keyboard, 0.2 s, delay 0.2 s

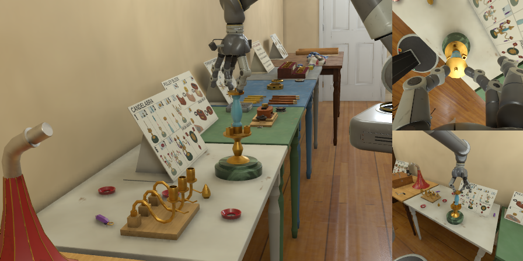R 121 256 1688, -3 100 0, -50 -2 87, 31, tips 0 -29 176, 30 94 176, 0 25 178, -30 94 177. Base. Camera 1374, -1 24 97, 100 5 0

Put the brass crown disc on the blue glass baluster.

> x2 thumb 0 -13 2 index 0 22 -14 middle 0 18 5 ring 0 19 -11
